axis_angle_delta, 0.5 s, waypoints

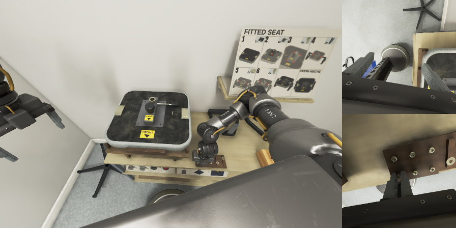R 296 -246 34, 0 0 -100, -32 -95 1, 10. L 378 314 452, -11 13 -99, 81 -56 -16, 110. Base. Head -15 50. Camera 125 -20 755, 62 -17 -77, -26 -97 0

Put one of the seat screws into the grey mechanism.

right position: 0.9 -2.2 7.9; gripper: 0.0
left position: 0.0 0.0 0.0
base: 0.0 0.0 0.0
